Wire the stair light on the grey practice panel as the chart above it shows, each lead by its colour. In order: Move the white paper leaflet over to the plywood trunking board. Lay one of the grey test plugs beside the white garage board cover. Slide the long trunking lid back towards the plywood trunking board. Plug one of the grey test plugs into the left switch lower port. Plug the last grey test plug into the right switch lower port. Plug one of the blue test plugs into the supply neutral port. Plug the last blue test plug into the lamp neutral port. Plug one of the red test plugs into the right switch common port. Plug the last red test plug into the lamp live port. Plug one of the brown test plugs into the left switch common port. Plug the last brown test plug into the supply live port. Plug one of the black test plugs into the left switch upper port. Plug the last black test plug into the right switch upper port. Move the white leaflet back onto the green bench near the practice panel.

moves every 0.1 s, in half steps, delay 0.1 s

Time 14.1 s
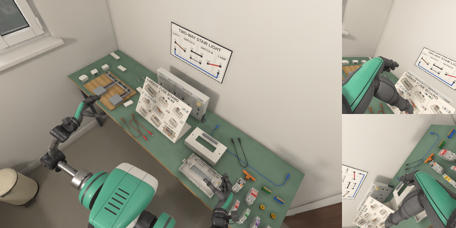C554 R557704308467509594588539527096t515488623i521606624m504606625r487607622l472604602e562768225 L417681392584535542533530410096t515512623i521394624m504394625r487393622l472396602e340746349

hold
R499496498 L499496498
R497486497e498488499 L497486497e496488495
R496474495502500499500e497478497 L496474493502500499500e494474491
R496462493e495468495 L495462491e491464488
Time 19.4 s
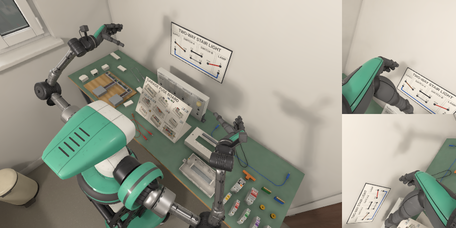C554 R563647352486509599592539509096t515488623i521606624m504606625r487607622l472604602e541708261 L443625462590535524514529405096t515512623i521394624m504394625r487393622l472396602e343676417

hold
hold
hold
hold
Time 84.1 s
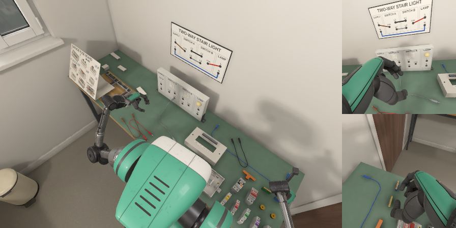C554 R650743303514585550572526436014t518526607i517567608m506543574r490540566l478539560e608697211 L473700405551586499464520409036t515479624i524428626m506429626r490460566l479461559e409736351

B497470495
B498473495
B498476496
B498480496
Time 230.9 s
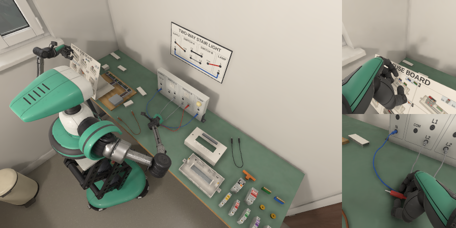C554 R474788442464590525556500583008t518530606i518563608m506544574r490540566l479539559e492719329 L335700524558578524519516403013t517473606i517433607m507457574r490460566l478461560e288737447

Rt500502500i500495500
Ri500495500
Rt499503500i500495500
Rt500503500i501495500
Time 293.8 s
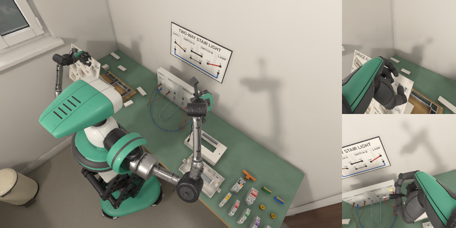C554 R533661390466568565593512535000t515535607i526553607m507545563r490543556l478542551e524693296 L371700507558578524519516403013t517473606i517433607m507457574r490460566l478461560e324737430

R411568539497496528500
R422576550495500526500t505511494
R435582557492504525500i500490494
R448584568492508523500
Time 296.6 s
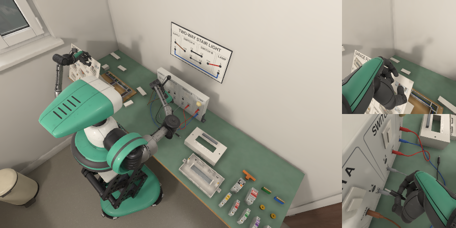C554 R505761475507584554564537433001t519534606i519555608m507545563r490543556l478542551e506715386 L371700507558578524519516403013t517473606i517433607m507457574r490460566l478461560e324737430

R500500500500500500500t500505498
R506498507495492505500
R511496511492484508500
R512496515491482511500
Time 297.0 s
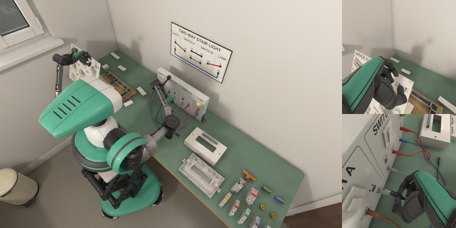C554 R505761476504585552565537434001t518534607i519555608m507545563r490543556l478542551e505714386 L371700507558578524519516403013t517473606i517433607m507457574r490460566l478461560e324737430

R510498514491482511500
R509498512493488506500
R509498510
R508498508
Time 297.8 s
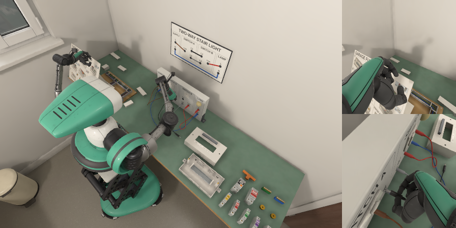C554 R509761480494588547570538439001t518534607i519555608m507545563r490543556l478542551e502711389 L371700507558578524519516403013t517473606i517433607m507457574r490460566l478461560e324737430

R505498505e499486504
Re501494502
hold
Rt501507497i501493496
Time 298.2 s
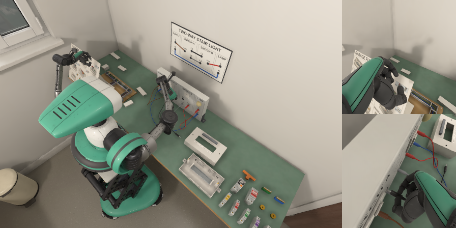C554 R509761481494588547570538439001t518534607i519555608m507545563r490543556l478542551e502708390 L371700507558578524519516403013t517473606i517433607m507457574r490460566l478461560e324737430

Rt501508496i501492495
Rt501511494i502489493m500500501r500500501l500500501
R503498503t502514492i503486491
R508498508t501512494i502488492e494488508
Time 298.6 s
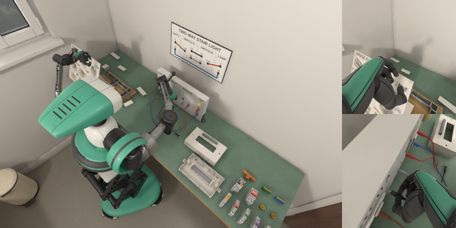C554 R509761481494588547570538439000t518535606i519555608m507545563r490543556l478542551e502708390 L371700507558578524519516403013t517473606i517433607m507457574r490460566l478461560e324737430

R509496512t502515493i503485490r500501499e491482511
R511496511t502517490i503483487m500500499e491486511
R512496513t503520489i504480485l500500499e488490509
R514498513t503522486i505479483
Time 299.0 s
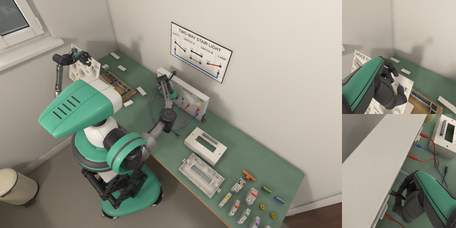C554 R511760483493588547570538439000t518535606i519555608m507545563r490543556l478542551e500706392 L371699507558578524519516403013t517473606i517433607m507457574r490460566l478461560e324737430

R512498513t504524484i506477481
R511498511t504525483i506476479
hold
R513498511t504525482i506476480
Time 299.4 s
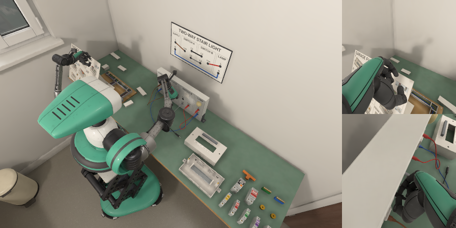C554 R511760483493588547570538439000t517536606i518556609m507545563r490543556l478542551e499706393 L370699506558578524519516403013t517473606i517433607m507457574r490460566l478461560e324737430

hold
hold
R505498503
R499498498
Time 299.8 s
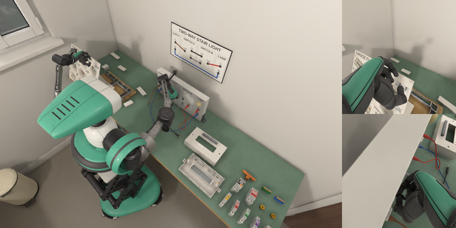C554 R512760484493588547570538439000t516536606i518556609m507545563r490543556l478542551e499705393 L370699506558578524519516403013t517473606i517433607m507457574r490460566l478461560e324737430

R497500497
hold
R497498497
hold
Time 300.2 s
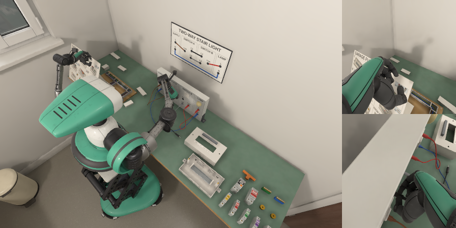C554 R512760483494588547570538439000t517536606i518556609m507545563r490543556l478542551e501706392 L371700507558578524519516403013t517473606i517433607m507457574r490460566l478461560e324737430

hold
hold
Rt503519487i505480485
Rt501507496i502492496
Rt500499500i500501500
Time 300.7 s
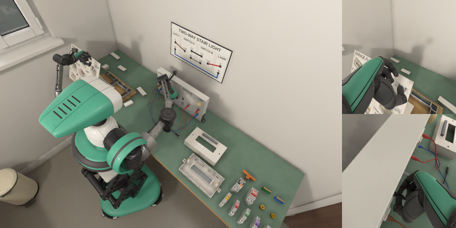C554 R511760483494588547570538439000t517536606i518556609m507545563r490543556l478542551e501706392 L371700507558578524519516403013t517473606i517433607m507457574r490460566l478461560e324737430

Rt500499500
Rt499498500i499502500
Rt500498500i500502500
Rt500495500i499506499m500500502r500499501l500499501
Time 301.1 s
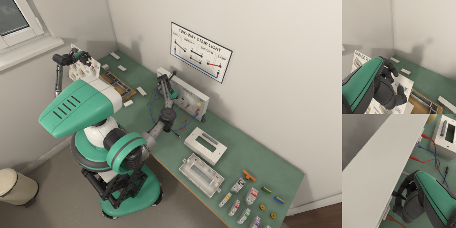C554 R511760483494588547570538439003t517534607i518558609m507545563r490543556l478542551e501706392 L371700507558578524519516403013t517473606i517433607m507457574r490460566l478461560e324737430

Rt500491501i499511498m500499506r500499502
Rt500494501i499508499m500498507r500498506l501498505
Rt500498500i500503500m499499507r500499504l501499504
Rm499500505r500499506l501499506
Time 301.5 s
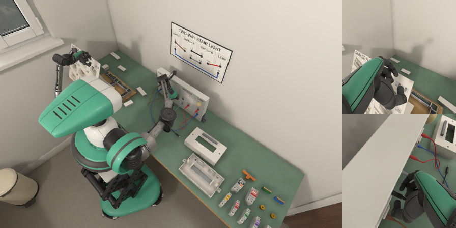C554 R511760483494588547570538439014t517526607i517568608m507543569r490541560l478540554e501706392 L371700507558578524519516403013t517473606i517433607m507457574r490460566l478461560e324737430

Ri500499500m500501504r500499505 Le509508510
Rt500500499r500498503l501499503 Le519516518
Rm500500501r500500502 Le522518521
R500492492r500500501l500500501 L514500498500502500500e518510520
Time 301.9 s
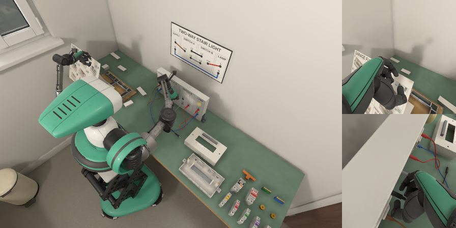C554 R511760483494588547570538439014t517527606i517567608m506544574r490540565l479539559e501706392 L371700507558578524519516403013t517473606i517433607m507457574r490460566l478461560e327740433

R499478473 L542500495498506501500e509500518
R505464451 L570500491499510502500e501486520
R516462429500502500500 L596504488497514505500e494478524
R526468414499502498500 L612514486497518503500e495474526
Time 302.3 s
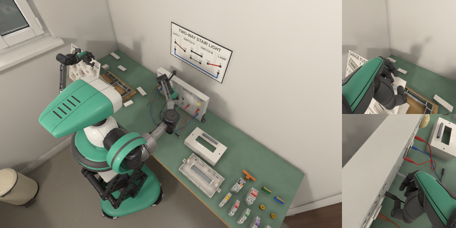C554 R511756478494588547570538439013t517527606i517567608m506544574r490540566l478539560e507705387 L379700506558579521515516402013t517473606i517433607m507457574r490460566l478461560e328739436

R537474407499502496500 L621524486497522503500e495472526
R543482405499502496500 L617540487495524505500e497474526
R547488404499502496500 L611558488495524505500e495480518
R550492403499502496500 L600572487497524505500e496486509
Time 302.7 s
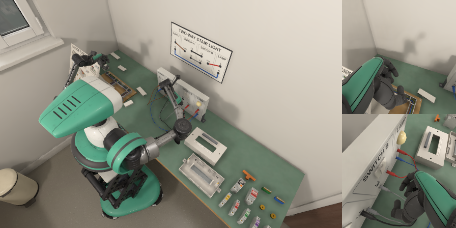C554 R519750459497588548570536438013t517527606i517567608m506544574r490540566l478539560e521705370 L403706503557582510499513401013t517473606i517433607m507457574r490460566l478461560e327733442

R552494403499504496500 L589586484497526505500e496492501
R552494403500504494500 L581594478497526505500e496496499
R551492405500502494500 L577598471497524505500e494494502
R551494407500502494500 L579592462497524505500
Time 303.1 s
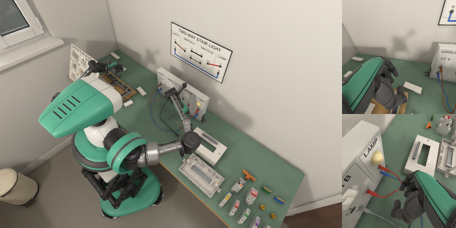C554 R531748436502587549570533437013t517527606i517567608m506544574r490540566l478539560e532704345 L425726498554584496478509403013t517473606i517433607m507457574r490460566l478461560e326730444

R551494407500504494500e511488402 L584580450499524504500
R547494415499504496500 L581562447499520504500
R537494432499502496500 L570540452499516502500
R531496446499502496500 L559524459499512502500
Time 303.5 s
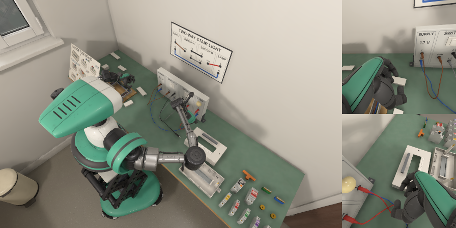C554 R541746419507587549570531436013t517527606i517567608m506544574r490540566l478539560e533702329 L440741488549586487464507407013t517473606i517433607m507457574r490460566l478461560e327725450

R526496451 L556520462501512502500
R525496454499502498500 L551516465501510502500e532458547
R523498456 L544512470498508501500e540524524
R522498459501502498500 L543510468498508501500
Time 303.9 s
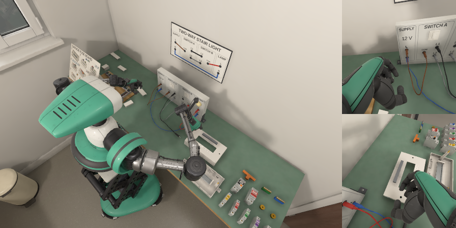C554 R548745407510587549570529435013t517527606i517567608m506544574r490540566l478539560e531701315 L452746479546587482456505411013t517473606i517433607m507457574r490460566l478461560e335716462

R520498459 L544512465501508502500
R523496456499500496500 L548510464501508502500
R535494439499502496500 L567512449499510502500
R545492421501502496500 L588514428499514504500
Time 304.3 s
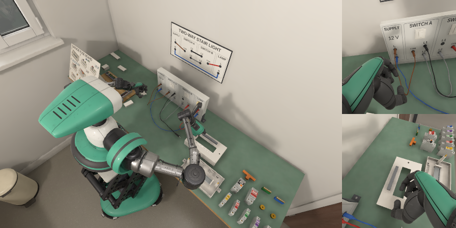C554 R553745398512586549570528434013t517527606i517567608m506544574r490540566l478539560e528700304 L462749471543588479450504413013t517473606i517433607m507457574r490460566l478461560e349732463

R547494415501502496500 L599514415501516504500
R543496422501502496500 L601514413501514504500
R533496439 L597516414499512502500
R524496458 L592520413499510502500
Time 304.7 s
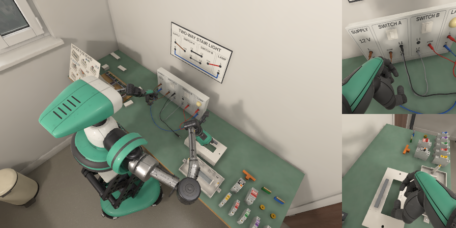C554 R562744382515586549570526434013t517527606i517567608m506544574r490540566l478539560e522697292 L480752456539589475442502419013t517473606i517433607m507457574r490460566l478461560e369743463

R511496480 L588526412501510502500e604524472
L585530410501510502500e595518468
R500500500 L579540408501508502500e582518459
L568552409500506500500e568520453
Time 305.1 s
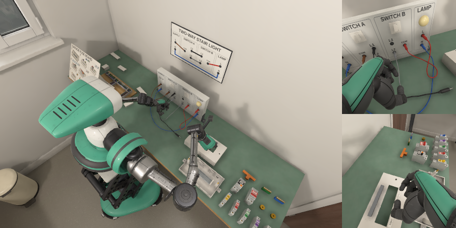C554 R565743377515586549570526433013t517527606i517567608m506544574r490540566l478539560e519696287 L502758435534590472435501424013t517473606i517433607m507457574r490460566l478461560e397750454

L552560417500504500500e548520454
L537566432498504501500e531512469
L522560452e514506482
R500498500 L510548475499502498500
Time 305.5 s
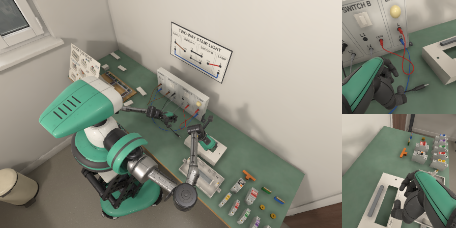C554 R565743377515586549570526433013t517527606i517567608m506544574r490540566l478539560e519696287 L512770419532590471433500426013t517473606i517433607m507457574r490460566l478461560e404752448

L502528491
hold
hold
L498500501
